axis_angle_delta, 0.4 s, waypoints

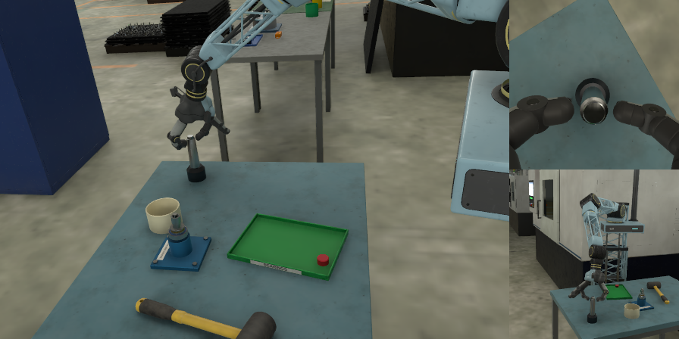R 945 -328 981, 33 -12 -94, -34 -94 0, 38, tips 0 -32 158, 30 125 157, 0 29 160, -30 122 159. Camera 170 774 1591, 40 -78 -48, -91 -41 -9

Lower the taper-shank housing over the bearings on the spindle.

position: 0.0 0.1 -2.5; rotation: -0.37 -0.91 -0.18 0.2; gripper: 3.8; thumb: 0.0 0.0 0.0; index: 0.0 0.0 0.0; middle: 0.0 0.0 0.0; ring: 0.0 0.3 -0.3
